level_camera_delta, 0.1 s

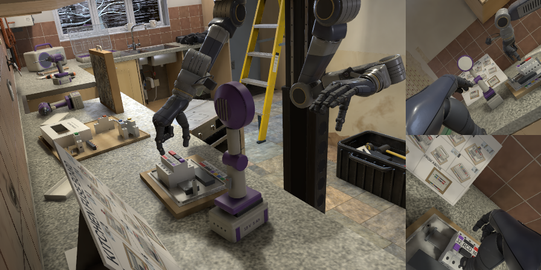R -118 363 841, 1 100 -2, -83 0 -56, 38, tips 15 9 124, 14 82 125, 7 43 67, -10 41 58, -22 40 53. L 292 312 819, -56 76 -31, 67 64 37, 96, tips 15 12 123, 21 -106 124, 4 -106 125, -13 -107 122, -28 -104 102. Base. Camera 1402, -4 37 93, 99 10 0

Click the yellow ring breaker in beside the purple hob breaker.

R476491534501478500503t500499500i500502500m500501505r500500504l500499504 L500500500500500500500 B500500500
